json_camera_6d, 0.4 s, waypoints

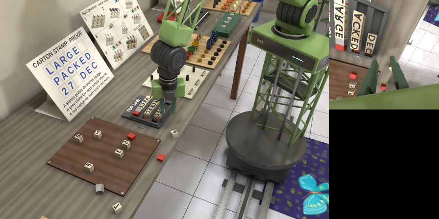R 12 13 1114, 0 77 64, 99 -9 10, 30. Base. Camera 1611, 0 -77 -64
{"arm": {"position": [0.012, 0.013, 1.114], "rotation": [-0.135, -0.638, 0.758, 0.991, -0.086, 0.104], "gripper": 0.030}, "base": [0.000, 0.000, 0.000]}

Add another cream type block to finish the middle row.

{"arm": {"position": [0.037, 0.070, 1.083], "rotation": [-0.440, -0.577, 0.688, 0.898, -0.286, 0.335], "gripper": 0.029}, "base": [0.000, 0.000, 0.000]}
